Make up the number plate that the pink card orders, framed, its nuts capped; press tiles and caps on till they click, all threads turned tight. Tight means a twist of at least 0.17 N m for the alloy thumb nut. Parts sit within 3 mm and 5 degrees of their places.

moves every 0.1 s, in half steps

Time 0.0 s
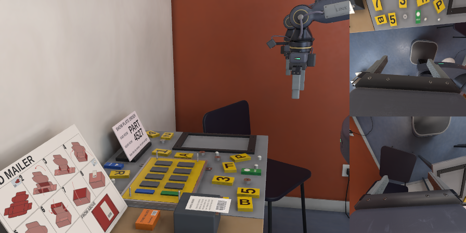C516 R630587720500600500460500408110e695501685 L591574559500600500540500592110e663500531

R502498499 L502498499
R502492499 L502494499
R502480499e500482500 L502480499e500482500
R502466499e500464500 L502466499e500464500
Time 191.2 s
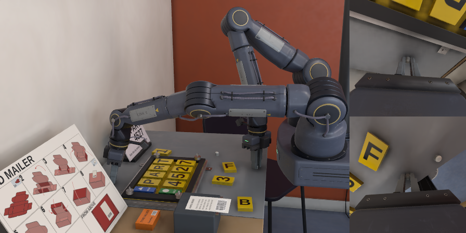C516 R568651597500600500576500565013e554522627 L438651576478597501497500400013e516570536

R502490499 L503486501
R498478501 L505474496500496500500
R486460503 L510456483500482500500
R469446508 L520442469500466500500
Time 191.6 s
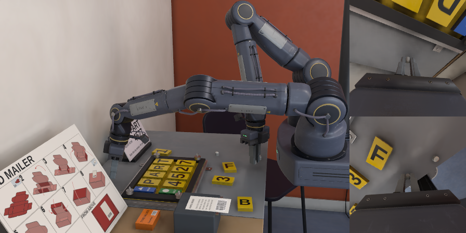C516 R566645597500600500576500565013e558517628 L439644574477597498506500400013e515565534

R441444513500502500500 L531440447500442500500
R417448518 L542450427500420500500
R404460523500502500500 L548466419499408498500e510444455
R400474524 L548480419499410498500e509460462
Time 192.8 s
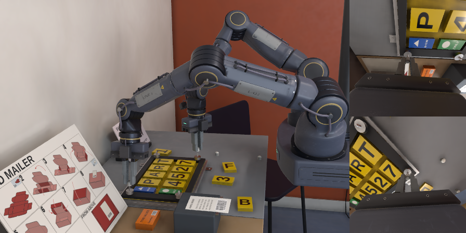C516 R515637608501600500579499562013e557526649 L458638542494597478596500472013e519543517

R500508500
hold
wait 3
R503502501 L501500502
R503506501499500503500 L500504500
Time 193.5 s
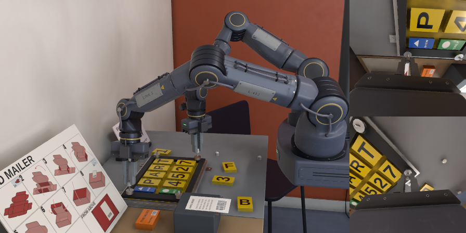C516 R515638608500600500579500562013e556527649 L457638542494597478596500472013e519543517

R502508499 L500506500
R502506499 L502506499
R502506499e495512504 L502506499
R503506501 L502506499
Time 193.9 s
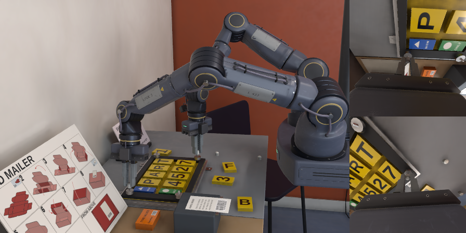C516 R515640608499600500579501562013e556528649 L457640542494597478596500472013e519544518

R503508501 L503506501
R502506499 L503506501
R502504499
L502500499
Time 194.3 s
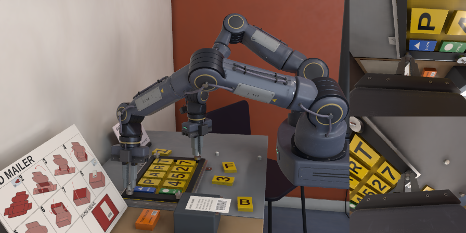C516 R515641608499600500579501562013e555529649 L457641542494597478596500472013e519545518

hold
hold
R502502499500500500510 L502500499500500500510
R502502499500500500508 L502500499500500500508
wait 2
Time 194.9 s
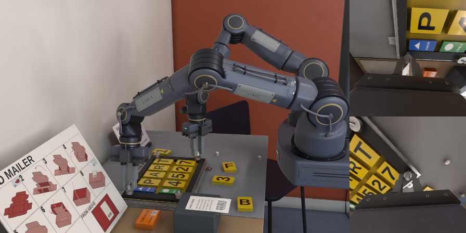C516 R515642608499600500579501562023e555529649 L457641542494597478596500472021e518545518

R503492501 L503492501506500500500
R503484501 L503486503517500495500
R502480499 L503482501527500492500
R502482499 L502482499529500491500
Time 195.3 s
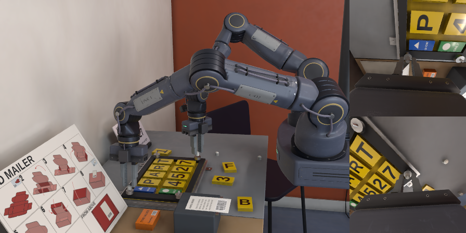C516 R515639608499600500579501562021e556528650 L457639543497599490596500472021e519545512

R502486499 L503486501523500493500
R503492501 L503492503512500497500
L503496501
hold
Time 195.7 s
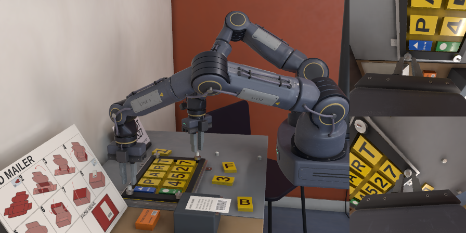C516 R515637608499600500579501562021e557527650 L457637543500600500596500472021e520545508

R503500501500500500479 L502498499500500500479
hold
hold
R502498499
L503498501
